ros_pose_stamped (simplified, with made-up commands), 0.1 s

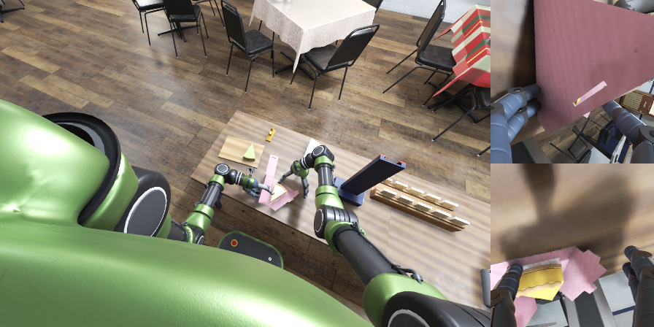R 483 -80 769, -56 -3 -83, -22 -96 18, 126, tips 0 -74 146, 12 74 147, -12 73 147. L 393 46 794, 7 -73 -68, 7 -68 73, 77, tips 0 47 145, 12 -48 147, -12 -47 147. Base. Camera 90 24 1655, 43 18 -88, 38 -93 0
right_pose: {position: {x: 0.4834, y: -0.0802, z: 0.7693}, orientation: {x: 0.946, y: -0.130, z: -0.291, w: 0.054}}
right_gripper: {position: 0.1261}
right_thumb: {thumb_x: 0.0000, thumb_y: -0.0742, thumb_z: 0.1458}
right_index: {index_x: 0.0115, index_y: 0.0739, index_z: 0.1465}
right_middle: {middle_x: -0.0115, middle_y: 0.0733, middle_z: 0.1468}
left_pose: {position: {x: 0.3932, y: 0.0457, z: 0.7942}, orientation: {x: 0.916, y: 0.048, z: 0.020, w: 0.397}}
left_gripper: {position: 0.0774}
left_thumb: {thumb_x: 0.0000, thumb_y: 0.0471, thumb_z: 0.1454}
left_index: {index_x: 0.0115, index_y: -0.0475, index_z: 0.1466}
left_middle: {middle_x: -0.0115, middle_y: -0.0474, middle_z: 0.1465}
base: {forward: 0.0000, left: 0.0000, turn_left: 0.000}

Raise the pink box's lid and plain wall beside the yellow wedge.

right_pose: {position: {x: 0.4824, y: -0.0802, z: 0.7639}, orientation: {x: 0.944, y: -0.140, z: -0.291, w: 0.073}}
right_thumb: {thumb_x: 0.0000, thumb_y: -0.0754, thumb_z: 0.1453}
right_index: {index_x: 0.0115, index_y: 0.0743, index_z: 0.1469}
right_middle: {middle_x: -0.0115, middle_y: 0.0737, middle_z: 0.1467}
left_pose: {position: {x: 0.3945, y: 0.0395, z: 0.8057}, orientation: {x: 0.915, y: 0.047, z: 0.020, w: 0.399}}
left_gripper: {position: 0.0760}
left_thumb: {thumb_x: 0.0000, thumb_y: 0.0473, thumb_z: 0.1454}
left_index: {index_x: 0.0115, index_y: -0.0455, index_z: 0.1466}
left_middle: {middle_x: -0.0115, middle_y: -0.0454, middle_z: 0.1465}
base: {forward: 0.0000, left: 0.0001, turn_left: 0.000}
